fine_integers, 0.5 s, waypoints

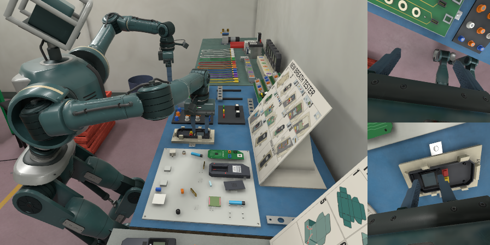R 494 7 36, 0 0 -100, -98 18 0, 38. L 388 343 146, 0 0 -100, 0 -100 0, 110. Base. Camera 403 -881 567, 3 87 -49, 100 -6 -5
49423,653,3623,20131,-24116,7,3757,38761,34258,14586,31416,21,8,11000,0,0,0

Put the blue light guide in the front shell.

49484,-17533,5103,21958,-22483,-96,1357,38759,34257,14585,31416,21,8,11000,-22,-9,-1
